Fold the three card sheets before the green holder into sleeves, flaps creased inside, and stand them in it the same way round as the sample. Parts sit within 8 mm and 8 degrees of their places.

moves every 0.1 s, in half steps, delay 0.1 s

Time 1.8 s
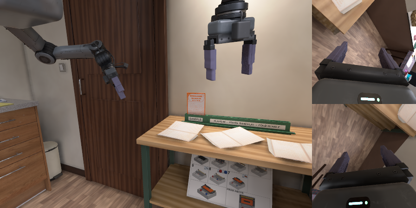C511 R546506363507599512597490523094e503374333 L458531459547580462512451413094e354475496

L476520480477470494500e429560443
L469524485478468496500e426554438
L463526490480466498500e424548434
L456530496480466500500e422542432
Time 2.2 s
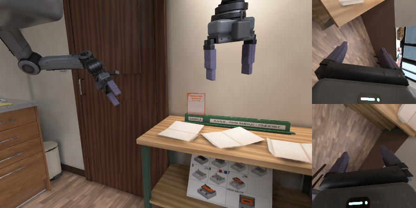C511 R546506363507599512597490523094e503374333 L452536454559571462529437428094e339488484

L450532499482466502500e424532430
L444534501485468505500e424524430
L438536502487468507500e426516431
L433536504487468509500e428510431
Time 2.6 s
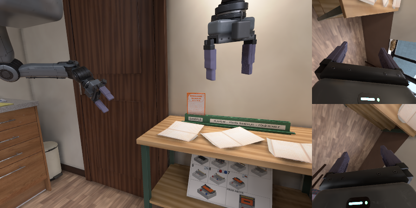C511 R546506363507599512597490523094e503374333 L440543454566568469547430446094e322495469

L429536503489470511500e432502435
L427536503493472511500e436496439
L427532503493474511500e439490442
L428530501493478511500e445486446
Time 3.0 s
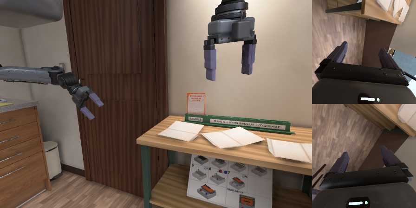C511 R546506363507599512597490523094e503374333 L424551455566572478563431464094e306496454

L430526499495480514500e450482453
L434524500497482514500e454482457
L438520498499484512500e458482462
L444518499499486510500e463482468
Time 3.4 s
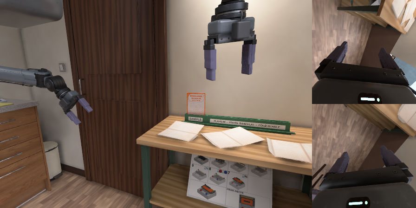C511 R546506363507599512597490523094e504374333 L409556455562577485574436477094e295493443

L452514497497488508500e469482473
L460510498499490508500e476484478
L466508497499494508500e481486484
L476506498499496506500e487490489
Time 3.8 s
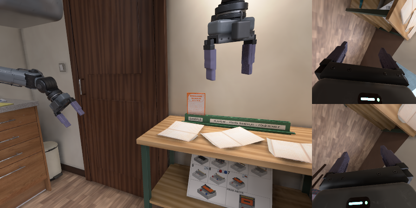C511 R546506363507599512597490523094e503374333 L399559454558581489579441484094e288489437

L486504501500496502500e491494491
L494502499
hold
hold
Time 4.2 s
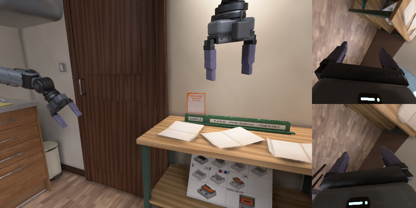C511 R546506363507599512597490523094e503374333 L396560454557582490580442486094e286487435

hold
R500502502
R498508504
R495516510498500502500
R493524513496502502500
R490532519496502502500
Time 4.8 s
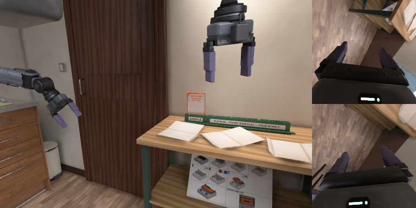C511 R545508364507599512597491523094e505375333 L396560454557582490580442486094e286487435

R486538525496502504500
R483546528494502503500
R479554532494504503500
R470560535494504503500e540550520
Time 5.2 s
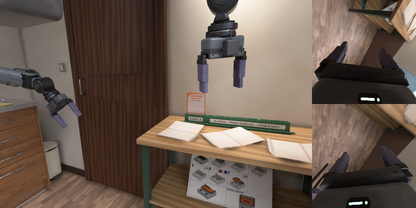C511 R543516369505600508597493522094e511382336 L396560454557582490580442486094e286487435

R464564539494504503500e542558524
R456568542496506504500e540566524
R447570545496506502500e536574522
R441572546496506502500e532584519
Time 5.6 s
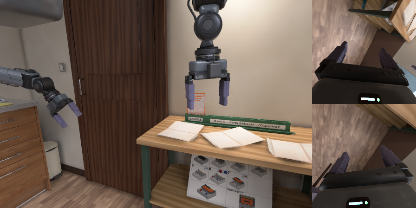C511 R535531377502600503598497518094e520395340 L396560454557582490581442486094e286487435

R433572548496508502500e527594517
R425570549498510502500e520594518
R417566550498512504500
R413562548498514504500
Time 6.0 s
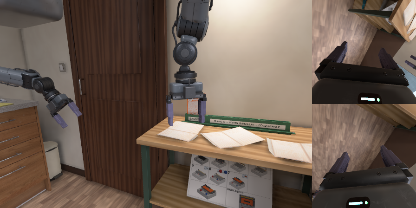C511 R520546388501600501599499512094e526415345 L396560454557582490580442486094e286487435

R409558549500516502500
R405552547502516500500e485606509
R403546545502518500500e474608503
R402540541502522502500e464606500
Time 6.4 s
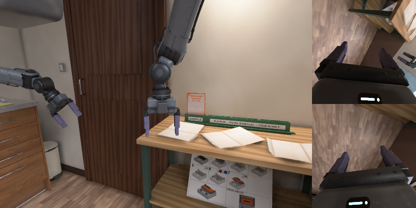C511 R500559399499600500600501501094e525438348 L396560454557582490581442486094e286487435

R406532541502522502500e456602500
R408524537502524500500e448596497
R412518534502526500500e440590494
R417512530502526502500e436582492
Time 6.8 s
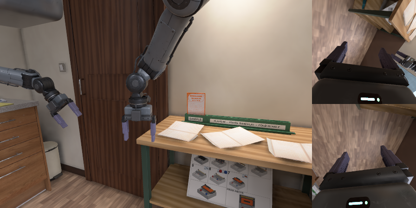C511 R479567407498600502599502483094e516461347 L396560454557582490581442486094e286487435

R425508527502526500500e433574491
R431504523500528500500e429568491
R438502520500528500500e427560491
R446500517500526500500e429550491
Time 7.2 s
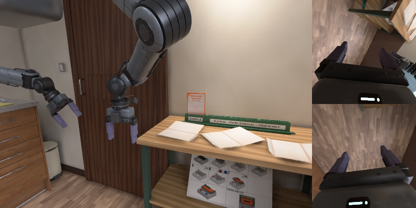C511 R462568413498600503593503463094e501478346 L396560454557582490581442486094e286487435

R453498511498524500500e431542491
R459496508498524500500e434536494
R463496506498522500500e440530494
R469496505498520498500e444524495
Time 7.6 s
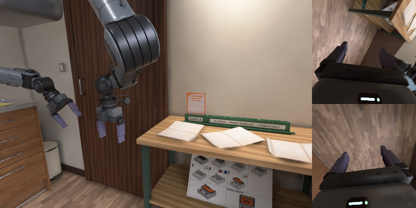C511 R451568416499600502584502446094e485488344 L396560454557582490581442486094e286487435

R476496504498518498500e450518495
R482496502498514500500e458514496
R486498501498512500500
R488498499498510500500
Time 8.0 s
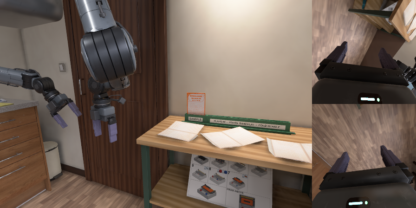C511 R445567416500600501576501435094e474492342 L396560454557582490581442486094e286487435

R492498499
R496498500500502500500
R500500500
hold
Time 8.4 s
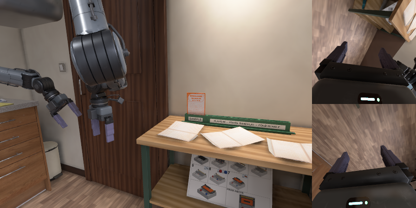C511 R443567416500600500573500431094e471493342 L396560454557582490581442486094e286487435

hold
hold
B503497501
B508491502
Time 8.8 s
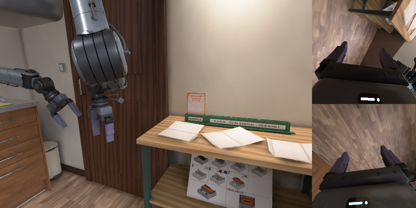C511 R443567416500600500573500431094e471493342 L396560454557582490581442486094e286487435

B513483504
B519476506
B525470508
B529465510
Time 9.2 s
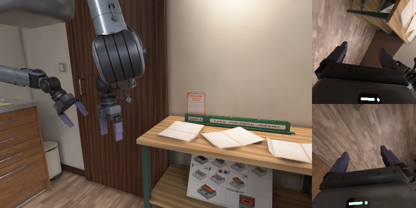C511 R453567419500600500574500432094e480493345 L405560456557582491581442487094e294487436

B533459511
B537455512
B540452513
B542450514
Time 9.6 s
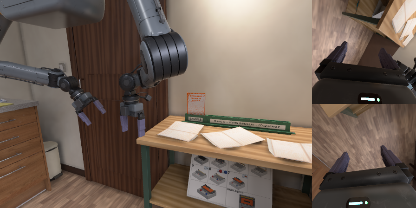C511 R476567427500600500576500435094e504493353 L427560463557582493581442490094e314487438

B543448514
B544447514
B543447514
B542449514
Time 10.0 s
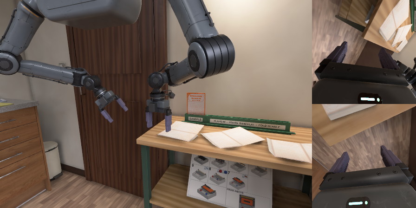C511 R504567439500600500579500438094e534493366 L453560472558582496581442493094e341487442

B540452513
B538455512
B534458511
R500500500 B530463510
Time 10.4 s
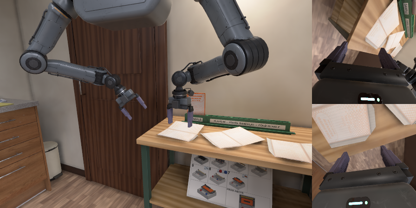C511 R529567450500600500581500441094e563493378 L477560481558582498582442497094e367487447

B525469509
B520476507
B515482505
B509489503
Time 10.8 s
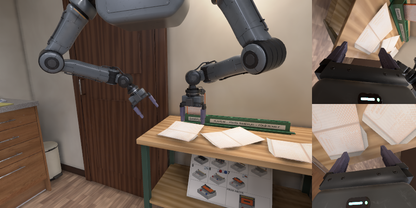C511 R544567457500600500582500443094e581493387 L491560487558582499582442499094e383487451

B504495501
hold
hold
hold
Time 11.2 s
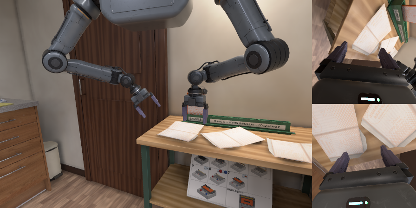C511 R546567458500600500583500444094e585493389 L493560488558582499582442499094e387487452

hold
R500502500 L500502500
R500510500e500510500 L500510500e500510500
R500524500e496526498 L500524500e500526500
R500536500e494538497 L500536500e500538500
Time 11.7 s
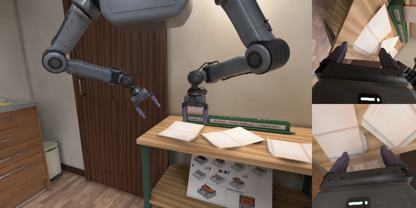C511 R546568458500600500583500444094e585494390 L493561488558582499582442499094e387488452

R500536500e496538498 L500534500e500538500
R500524500e498526500 L500524500e500526500
Re500510500 Le500510500
hold
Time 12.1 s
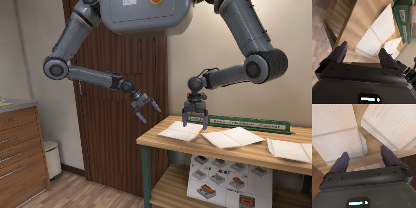C511 R546575458500600500583500444094e584501389 L493568488558582499582442499094e387495452

L500500500
hold
hold
R500506500500500500460
R500510500500500500460
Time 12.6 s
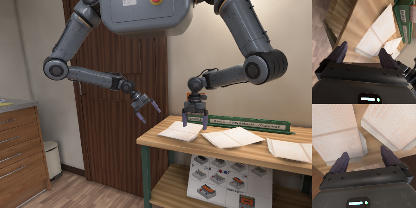C511 R546575458500600500583500444094e584501389 L493568488558582499582442499094e387495451

R500514502500500500460
R498520504
R498526502500500500460
R500528500500500500464
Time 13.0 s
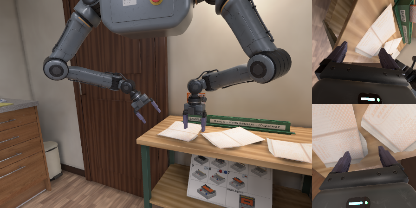C511 R545578459500600500583500444075e590500392 L493568488558582499582442499094e387495451

R500526500
R500524500
R500528500
R500532500
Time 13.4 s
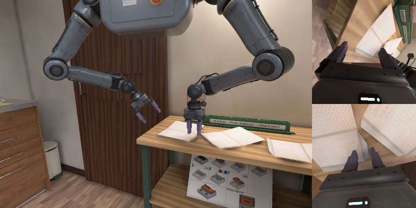C511 R545584459500600500583500444039e596499397 L493568488558582499582442499094e387495451

R502530502
R500522500
R500512498
R500512498
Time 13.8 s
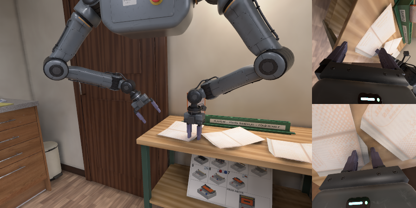C511 R545589459500600500583500444039e599498400 L493568488558582499582442499094e387495451

hold
hold
R500506498
R502502498498500498461
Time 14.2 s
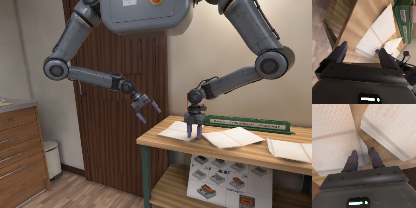C511 R545589459499600501583501444039e599498400 L493568488558582499582442499094e387495451

R500500498
hold
hold
hold
